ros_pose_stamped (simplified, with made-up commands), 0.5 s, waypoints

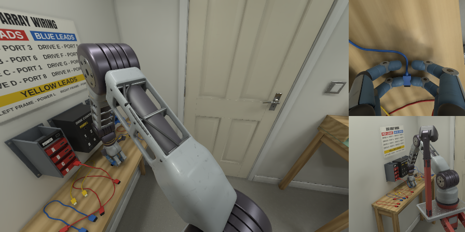R 856 73 820, 1 -2 -100, -94 -33 0, 17, tips 19 -17 131, 18 17 131, -18 14 129, -18 -14 129. Base. Camera 277 132 1414, 65 -56 -51, -65 -76 0
pose: {position: {x: 0.8563, y: 0.0726, z: 0.8200}, orientation: {x: 0.816, y: -0.578, z: 0.008, w: 0.005}}
gripper: {position: 0.0174}
thumb: {thumb_x: 0.0188, thumb_y: -0.0169, thumb_z: 0.1309}
index: {index_x: 0.0184, index_y: 0.0165, index_z: 0.1308}
middle: {middle_x: -0.0184, middle_y: 0.0140, middle_z: 0.1291}
ring: {ring_x: -0.0184, ring_y: -0.0141, ring_z: 0.1291}
base: {forward: 0.0000, left: 0.0000, turn_left: 0.000}

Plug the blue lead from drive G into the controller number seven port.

pose: {position: {x: 0.8560, y: 0.0722, z: 0.8221}, orientation: {x: 0.817, y: -0.576, z: 0.006, w: 0.003}}
gripper: {position: 0.0190}
thumb: {thumb_x: 0.0188, thumb_y: -0.0175, thumb_z: 0.1308}
index: {index_x: 0.0184, index_y: 0.0175, index_z: 0.1308}
middle: {middle_x: -0.0184, middle_y: -0.0012, middle_z: 0.1169}
ring: {ring_x: -0.0184, ring_y: 0.0008, ring_z: 0.1180}
base: {forward: -0.0001, left: -0.0001, turn_left: 0.000}
